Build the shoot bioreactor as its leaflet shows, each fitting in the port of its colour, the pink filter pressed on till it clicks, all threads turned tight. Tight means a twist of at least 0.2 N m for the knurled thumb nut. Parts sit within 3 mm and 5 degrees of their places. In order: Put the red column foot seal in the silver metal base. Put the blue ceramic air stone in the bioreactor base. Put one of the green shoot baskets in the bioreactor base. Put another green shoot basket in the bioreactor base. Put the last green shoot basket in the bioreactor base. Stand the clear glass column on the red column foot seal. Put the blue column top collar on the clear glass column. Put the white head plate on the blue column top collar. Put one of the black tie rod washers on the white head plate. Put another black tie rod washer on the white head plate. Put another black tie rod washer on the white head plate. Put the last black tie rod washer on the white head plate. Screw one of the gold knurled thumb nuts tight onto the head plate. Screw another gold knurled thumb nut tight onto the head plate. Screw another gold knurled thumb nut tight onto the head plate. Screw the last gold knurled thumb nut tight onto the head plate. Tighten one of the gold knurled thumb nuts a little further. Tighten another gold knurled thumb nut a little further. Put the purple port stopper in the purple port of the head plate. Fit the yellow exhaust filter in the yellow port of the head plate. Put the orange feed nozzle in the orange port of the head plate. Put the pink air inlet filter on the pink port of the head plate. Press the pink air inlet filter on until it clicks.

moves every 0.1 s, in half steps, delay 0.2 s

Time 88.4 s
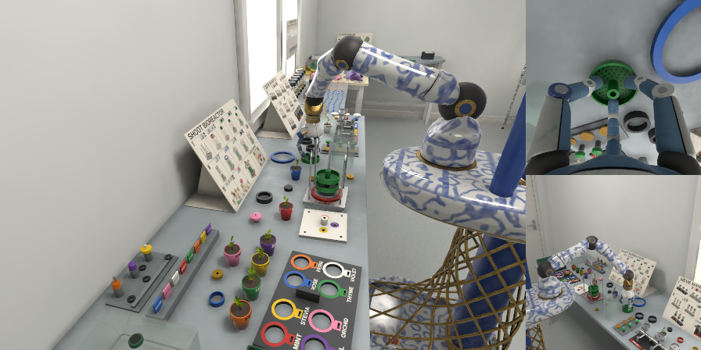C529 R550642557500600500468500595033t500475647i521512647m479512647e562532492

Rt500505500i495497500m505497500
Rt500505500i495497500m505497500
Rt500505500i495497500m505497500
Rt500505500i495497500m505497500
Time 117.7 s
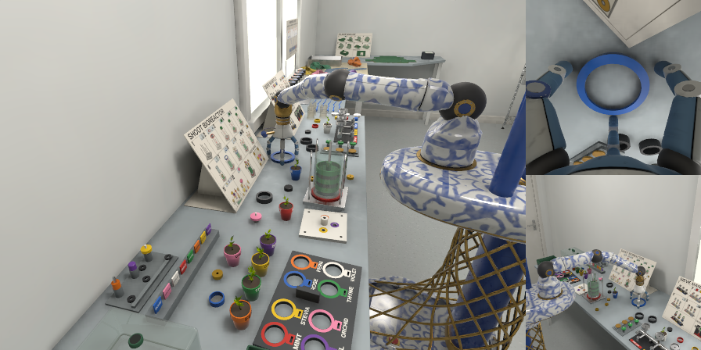C529 R520646564500600500509500600126t500429647i561536647m439535647e559556497

hold
Ri496497500
Ri496498500m504497500
Rt500501500i496498500m504497500
Rt500501500i496498500m504497500
Rt500502500i496498500m505497500
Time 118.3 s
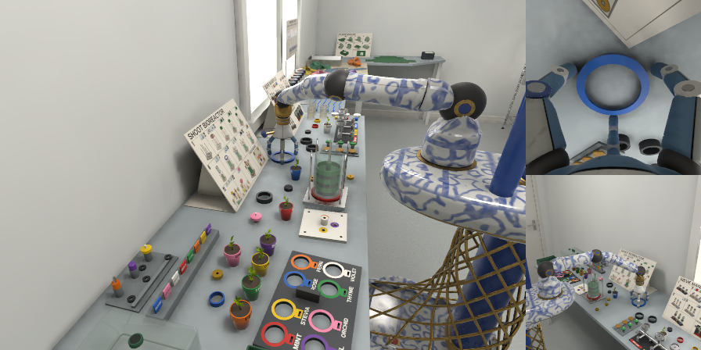C529 R520646563500600500509500600112t500435647i555531647m444532647e559556497

Rt500503500i496498500m505497500
Rt500503500i496497500m505497500
Rt500503500i496497500m505497500
Rt500501500i499500500m501500500
Rt500504501i493497501m507496501
Rt500510500i485493500m515492500
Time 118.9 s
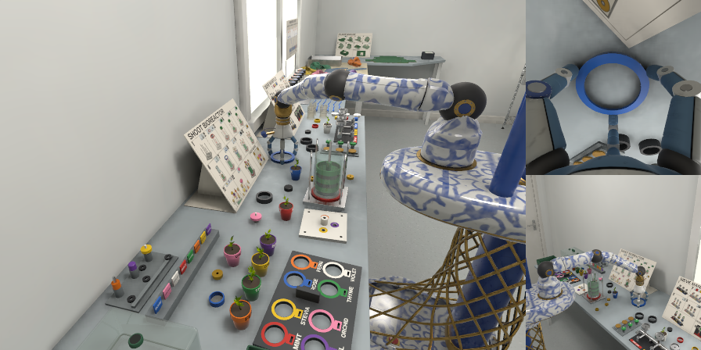C529 R520646563500600500509500600105t500438647i552529646m448530646e559556497

Rt500515500i480489499m520488499
Rm520489499
Rt500513500
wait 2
R500470500
R502438499
R507406487e495438471
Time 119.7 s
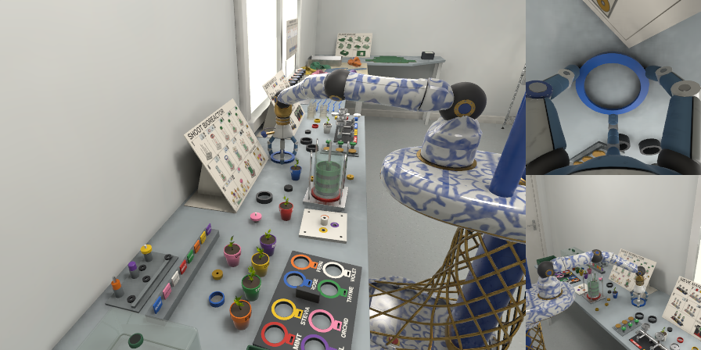C529 R520645563500600500509500600102t500440647i550529647m449529646e559556497

R513394473500498500500e495424453
R522394447500494500500e494410430
R531404426500492500500
R536412412499492498500
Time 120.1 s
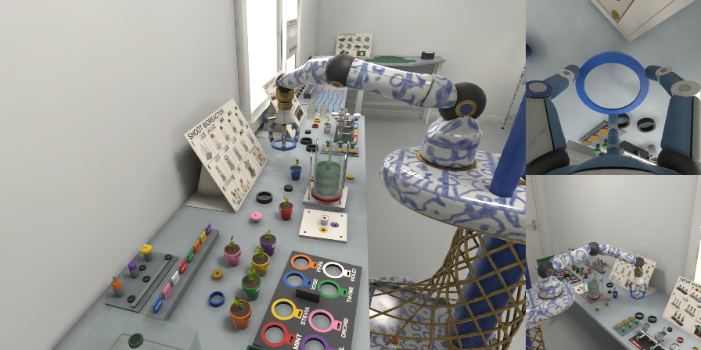C529 R522624558499600500507500600102t500440647i550528647m449529646e558539488

R538416407499492498500
R538418407499490498500
R538418407499490498500e536424407
R538420407500492496500
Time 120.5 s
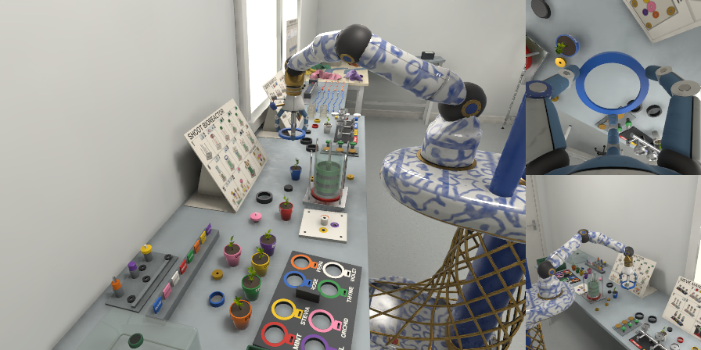C529 R530606539498600501501500600102t500440647i550528647m449529646e562519468

R539422404500492496500
R542430397499490498500
R545444394499490498500
R546464388499490498500e578452417
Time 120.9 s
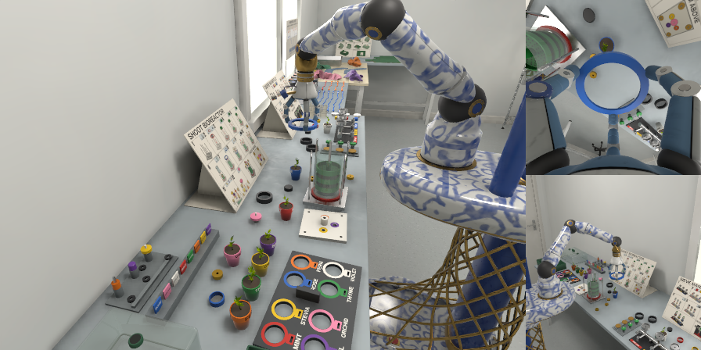C529 R538591519498600501494499600102t500440647i550528647m449529646e574504450

R546482384498490496500e580462418
R548492383499488498500e583468423
R545496389499490498500
R537500409499492498500
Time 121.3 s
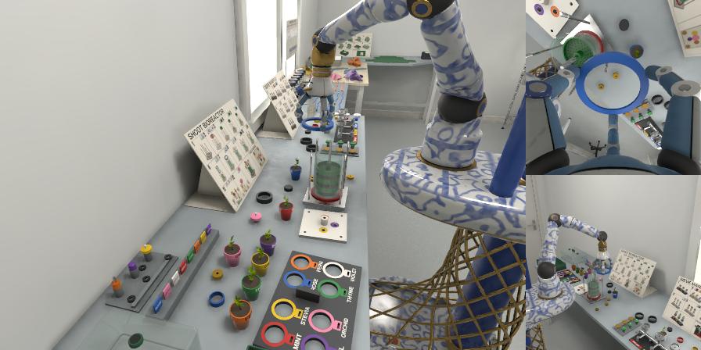C529 R547586496498600500487499599102t500440647i550528647m449529646e591494433

R526500434499494498500
R513500466499496498500
R505500488
hold
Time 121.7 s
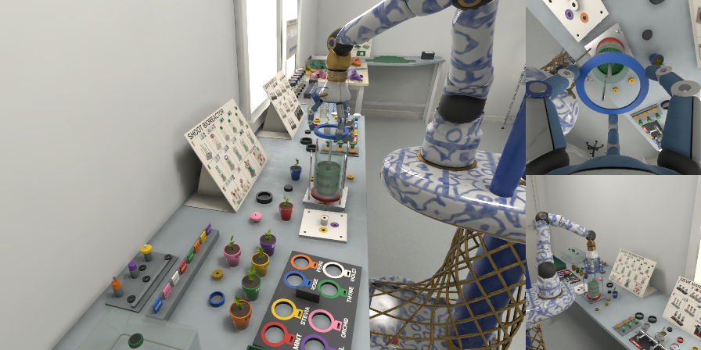C529 R553586482498600500482500598102t500439647i550528647m449529646e602492425

hold
R498520501497500499500
R496544502495500498500
R496558502
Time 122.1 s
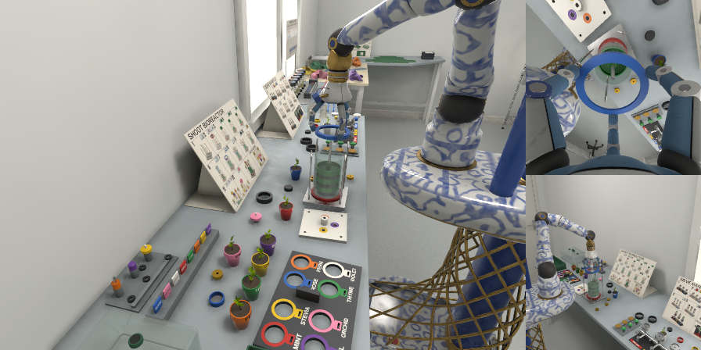C529 R553588481499600499482501598102t500439647i550528647m449529646e601492425

R498560501
R502556499
R500546500
R500526500
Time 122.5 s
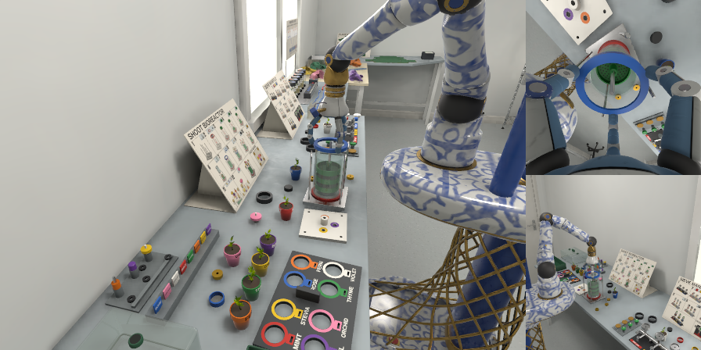C529 R553600482500600498482502598102t500440647i550528647m449529646e594495428

R503510501
hold
R500498500
hold
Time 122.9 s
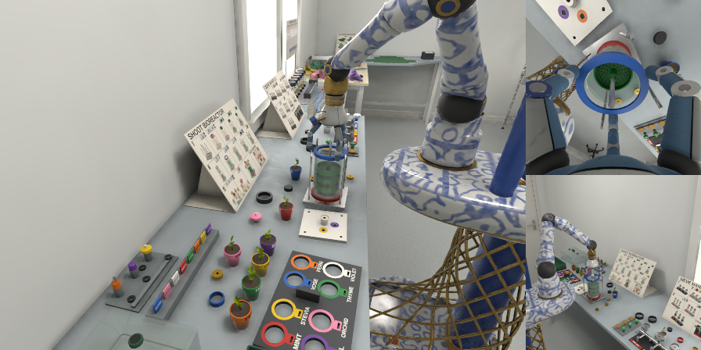C529 R553604482500600498482502598102t500439647i550528647m449529646e592495428

R500504500500498500500
R498508501
R498510501
R500510500
R503512501
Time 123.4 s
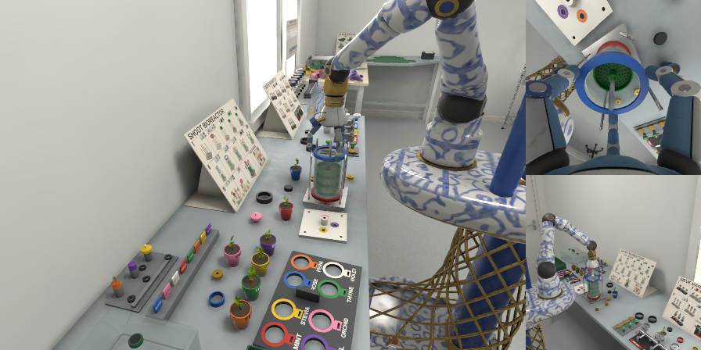C529 R553605482500600498481502598102t500439647i550528647m449529646e591496428

R500510500
R500506500
hold
hold
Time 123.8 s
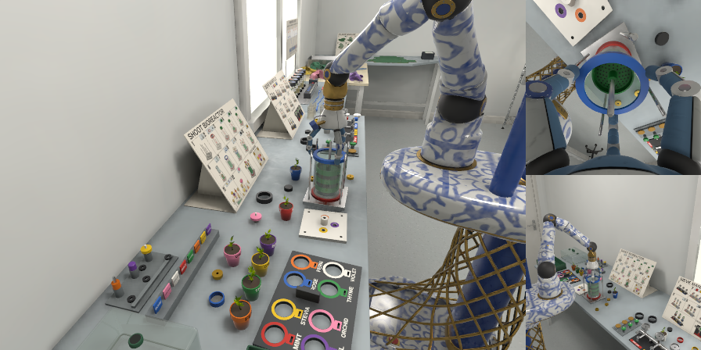C529 R553607482500600498481502598102t500439647i550528647m449529646e590497429

R500500500498500501500
Rm518489499
hold
Rt500510500i486493499m514491500
Rt500503500i495498500m505497500
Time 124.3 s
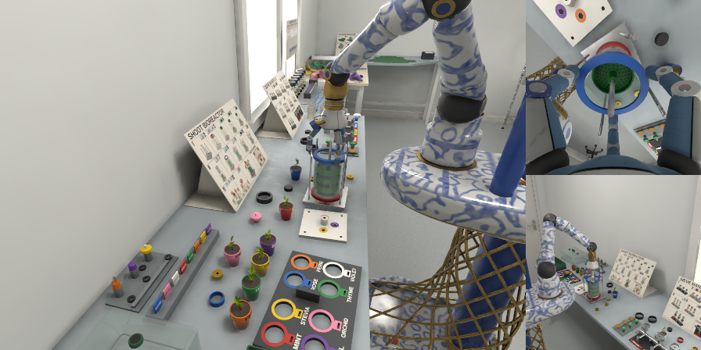C529 R553607482500600497481502598102t500439647i550528647m449529646e590496429

Rt500499500i501500500m500501500
Rt500499500i501501500m499501500
Rt500498500i501501500m499501500
Rt500498500i502501500m498501500
Rt500495500i505503500m495503500
Rt500494500i507505500m493504500
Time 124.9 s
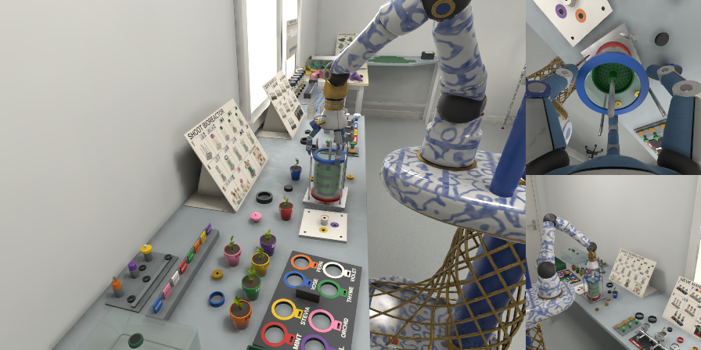C529 R553607482500600497481503598107t500437647i552530647m447530646e590496429

Ri506504500
Rm497502500
hold
hold
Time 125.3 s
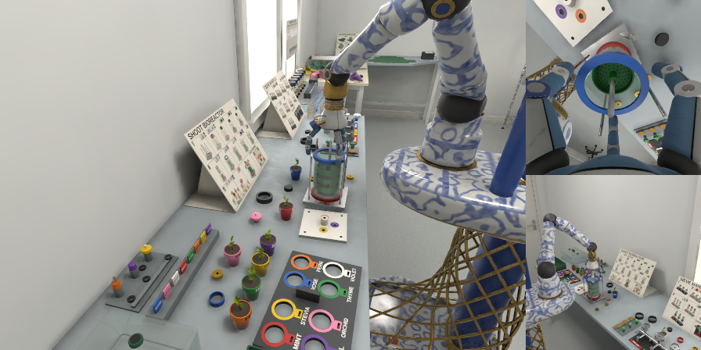C529 R553607482500600497481503598122t500431647i559534647m440534646e590496429

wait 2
R500470500e518494490
R499438498e538484486
R498412488500496500500e557476483
R497406477502492499500t500504500i498499500m503498500e563474482
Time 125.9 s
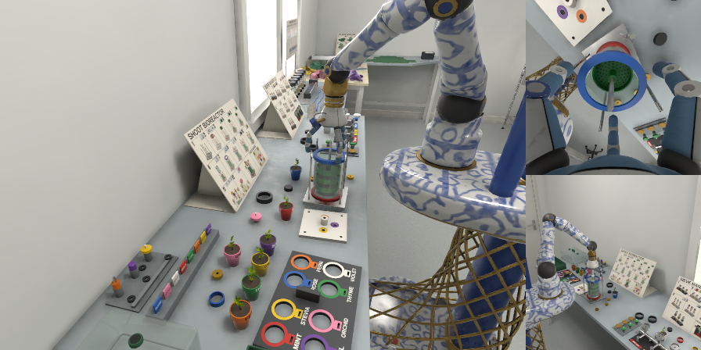C529 R553601482499600497481503598122t500431647i559534647m440534646e594495428

R493430463502488499500t500509500i493496500m508496500e552484479
R490464453502484499500t500512500i490494500m511494500
R488488448502482499500t500509500i490494500m511494500
R487496446500482500500t500506500i490494500m511494500
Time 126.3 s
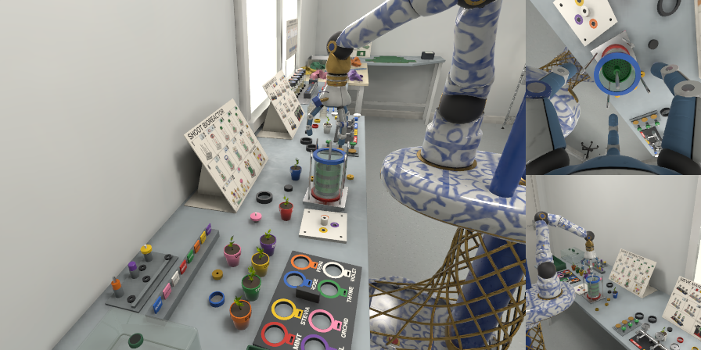C529 R552588476499600498475502597111t500437647i555532647m445532646e603491425

R488500445500482500500t500504500i490494500m511494500
R488500445500482500500t500505500i490494500m511494500
R487500446500482500500t500506500i490494500m510494500
R488500448500482500500t500508500i490494500m510494500
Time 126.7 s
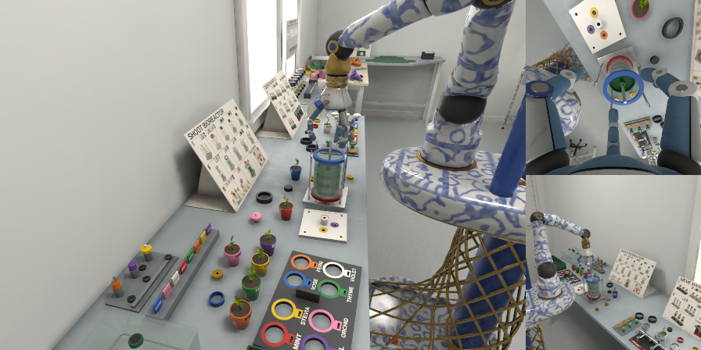C529 R549587465500600499462501593086t500445647i543525647m458524646e608491421

R489504447500482500500t500509500i489494500m510494500
R489504447500482500500t500511500i489494500m510494500e510508481
R488506448500480500500t500512500i495498500m504497500
R488510448500482500500t500512500i495497500m504497500
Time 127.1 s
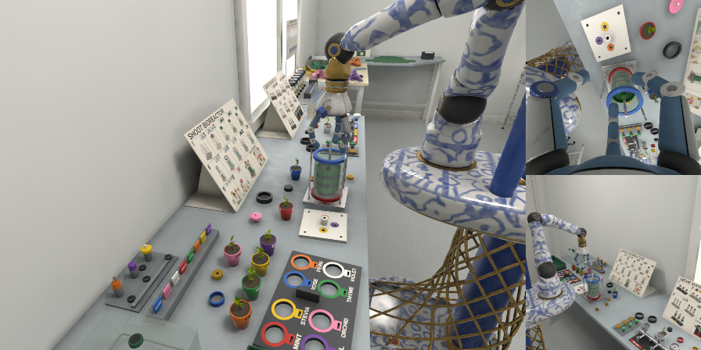C529 R546587453500600500449500586058t500457647i530517647m471517647e612493417

R489520454500484500500t500509500i499499500m501500500
R491530462500486500500t500507498i488493497m511494497
R494542476t500502500i498499500m501499500
R498550488500496500500t500505498i494497498m505497498
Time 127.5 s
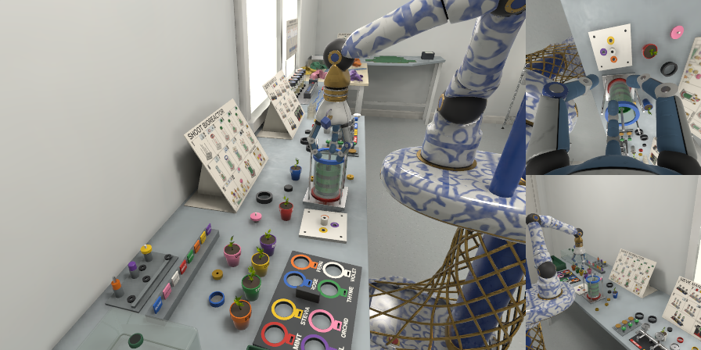C529 R544590444500600500440500580045t500468647i526515647m475515646e612494414

R499554494t500514496i487492494m513492494
R499554498t500501501i503502501m497502501
R500554500498500501500t500497502e475520488
R501554502
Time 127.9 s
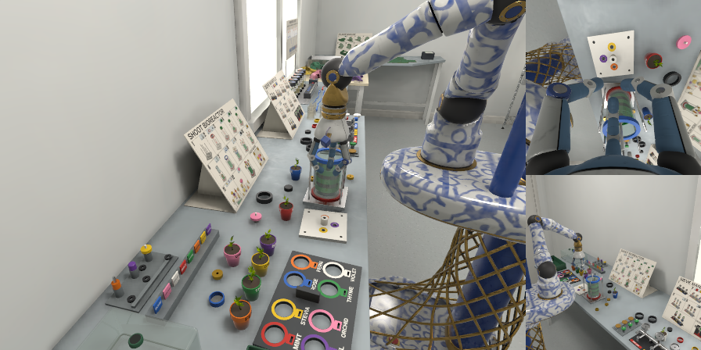C529 R543602441500600501438499578021t500479644i515508643m485508643e607499411

R500554500
R500554500
R500552500
R500552500
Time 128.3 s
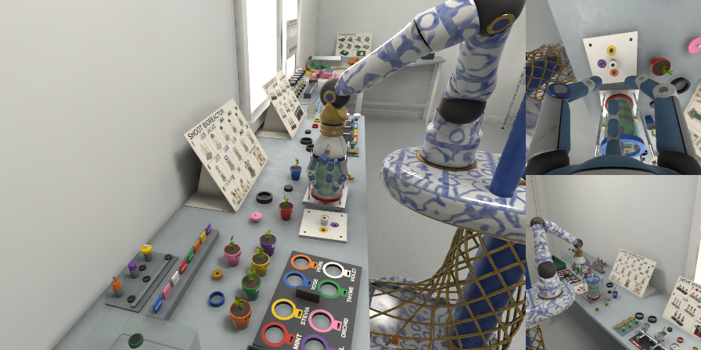C529 R543614441500600501438500578040t500472647i524514647m476514646e601503409

R501548502
R500542500e477522492
R500536500e482520492
R500530500e484516495
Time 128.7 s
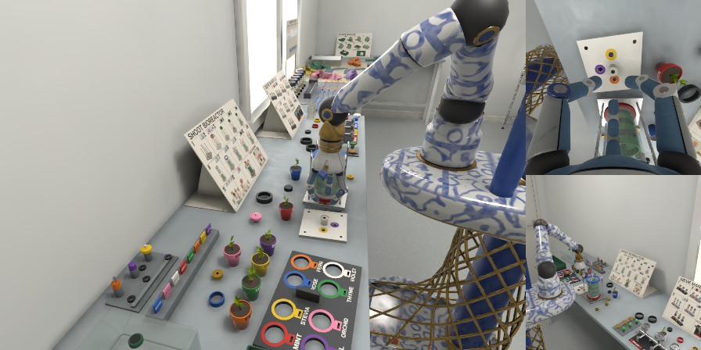C529 R543624441500600501438500578040t500472647i524514647m476514646e595508408

R501524502e487512498
R500516500
R500508500
hold
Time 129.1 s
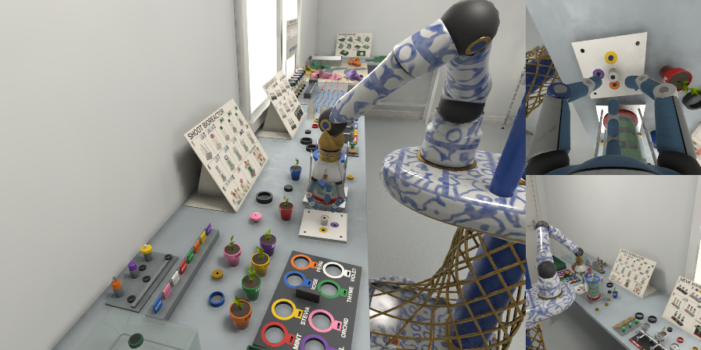C529 R543629441500600501438499578040t500472647i524514647m476514646e592510407

hold
R501522502
R502544504498500501500
R502554504
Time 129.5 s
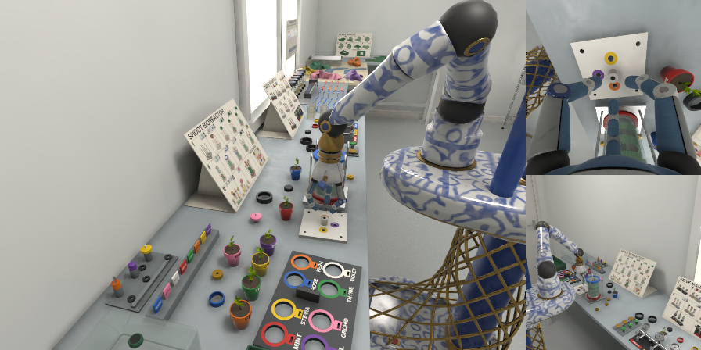C529 R543631441500600501438499578040t500472647i524514647m476514646e591512407

R501548502
R500538500
R500528500e485520497
Re494512497
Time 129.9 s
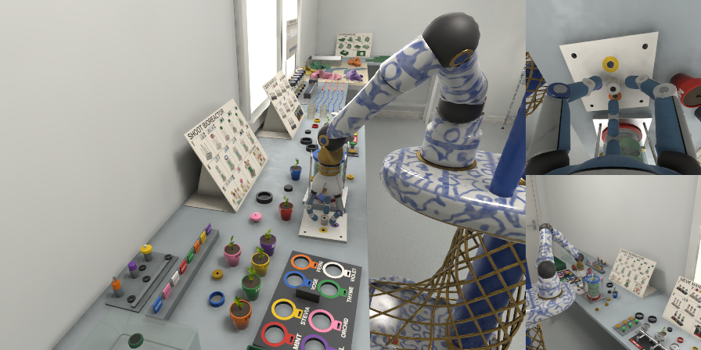C529 R543641442500600500438500578040t500472647i524514647m476514646e585517408

R503504501
hold
Rt500503500i497498500m502499500
Rt500505500i496497500m504498500
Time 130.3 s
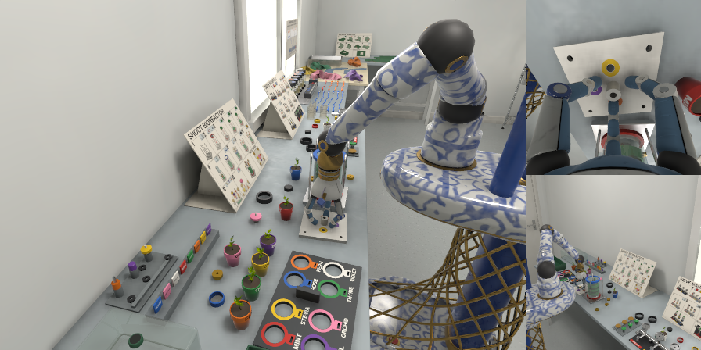C529 R544643442500600500438500578040t500472647i524514647m476514646e584519407

Rt500505500i495497500
Rt500505500i495497500m504498500
Rt500505500i495497500m504498500
Rt500505500i495497500m504498500
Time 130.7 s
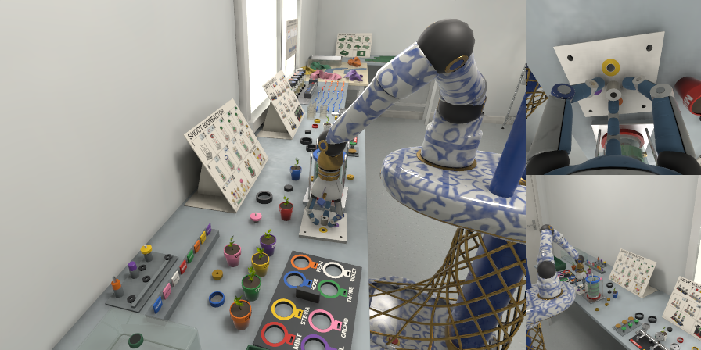C529 R544643442499600500438500578030t500478647i519511647m479512646e584518407

Rt500505500i495497500m504497500
Rt500505500i495497500m504497500
Rt500501500i499500500m504497500
Rm504498500
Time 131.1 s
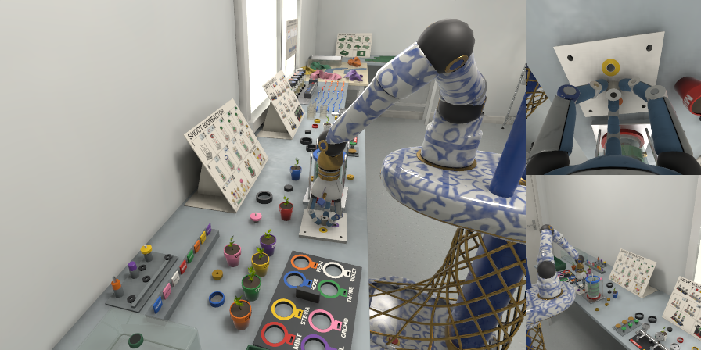C529 R544643442499600500438500578020t500483647i515509647m483510647e584518407

Rt500507497i491495496m507496497
Rt500517492i479488487m517490489
Rt500521489i474485483m522487485
Rm522488485
Rt500518490i476485483
hold
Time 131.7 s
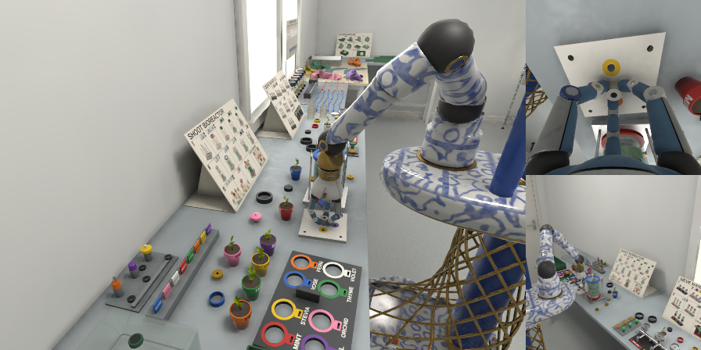C529 R544643442499600500438500578015t500485646i513508647m486507646e584519407

Ri476484483m522489486
R500494500
R500470500
R498440501
R498408501e549448503
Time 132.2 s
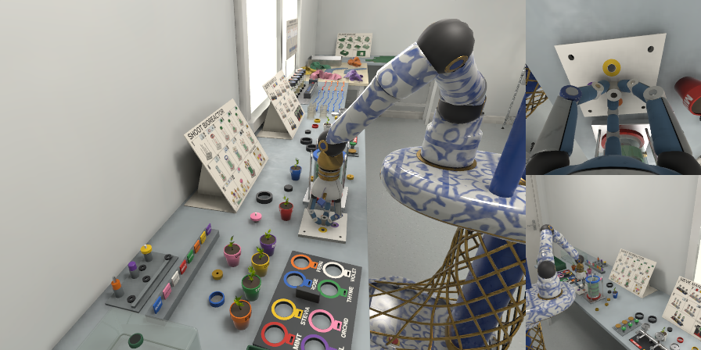C529 R544642442500600500438500578015t500485646i513508647m486507646e585517408

R498386501t500519489i475483482m523489485e562442505
R500376500t500522488i472482479m526487482e569440510
R501372502t500524486i470480476m529486479e569444515
R501372502t500525485i468480474m530485478e567450518
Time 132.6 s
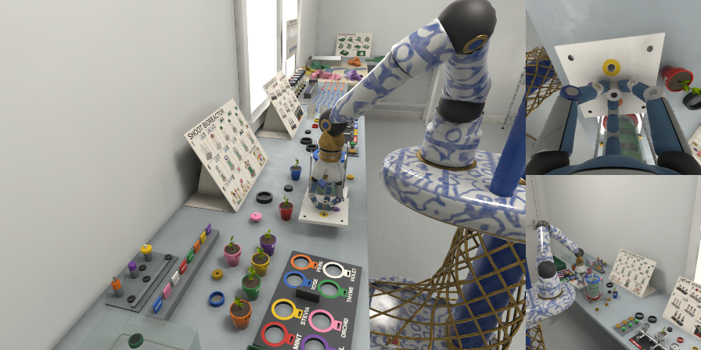C529 R543622442499600499438500578015t500485646i513508647m486508646e597505409

R501374502502498499500e563454520
R503376510m529485478e557458526
R509384525502500499500e548462531
R522420561501504497500e530468538
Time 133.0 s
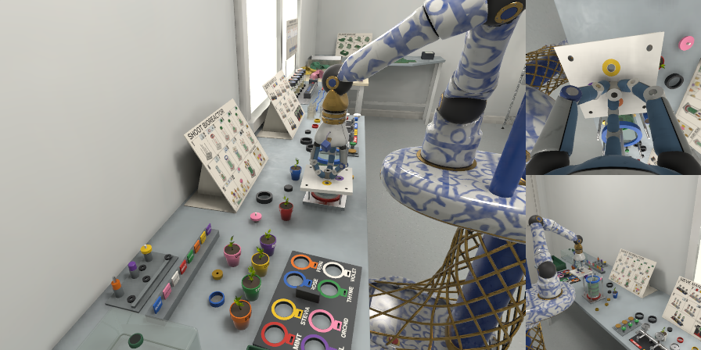C529 R543597442499600499437500578014t500486646i514508647m487507646e611495414

R534462596501504497500e510472544
R541488617502506499500e499474548
R543496620502506499500e494476549
R544498615500506500500e490480549
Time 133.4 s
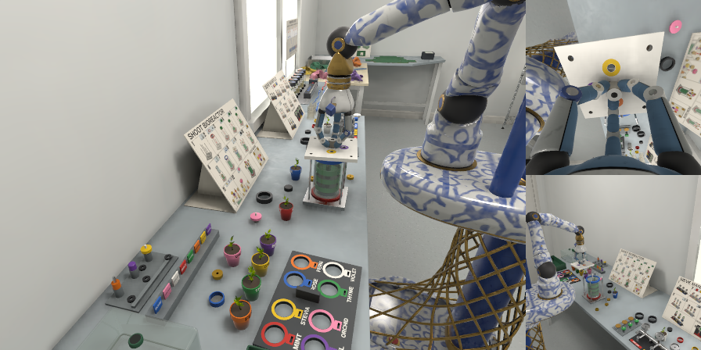C529 R549583456500600499439501579014t500486646i514508647m487507646e615488423

R541500610e487484548
R533500589502502499500e488488541
R524500565
R512498535502502499500
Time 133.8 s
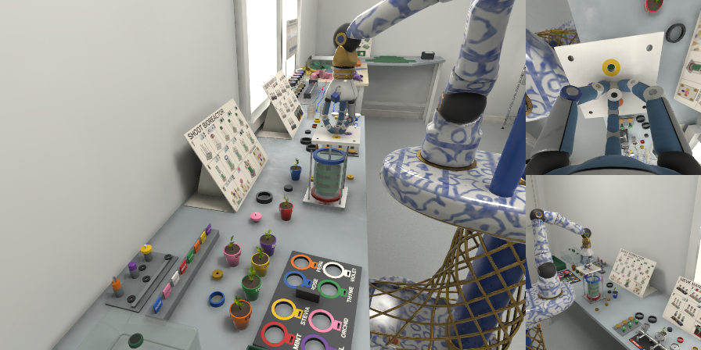C529 R556583477500600499441501581014t500486646i514508647m487507646e614485431

hold
hold
hold
R481508490499502503500
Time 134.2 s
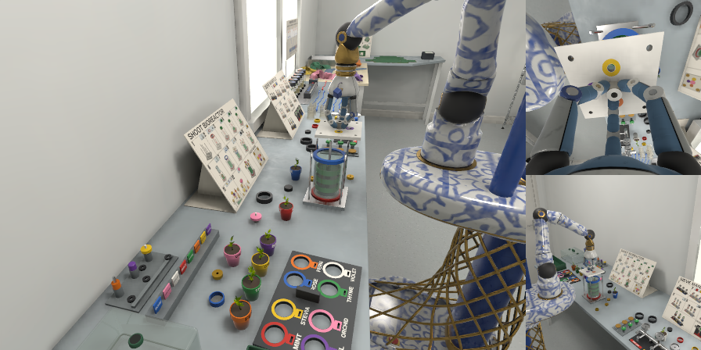C529 R560583485500600499442501582014t500486646i514508647m487507646e612484436

R464516481498504505500
R464524481498504505500t501524485i469479474m529486478
R477526487497502504500
R490518494
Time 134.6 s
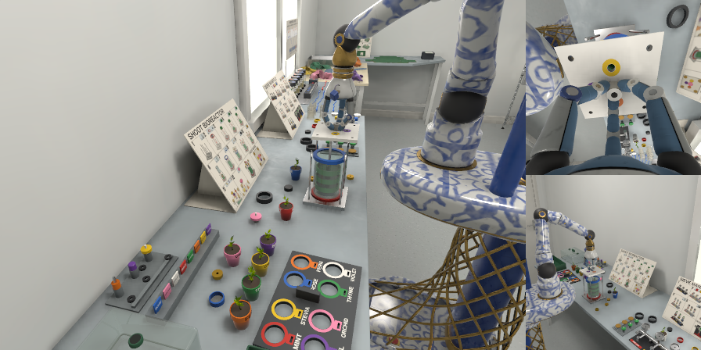C529 R555586483498600499444500583014t500486646i514508647m487507646e609485435

hold
hold
hold
R500502500498500501500
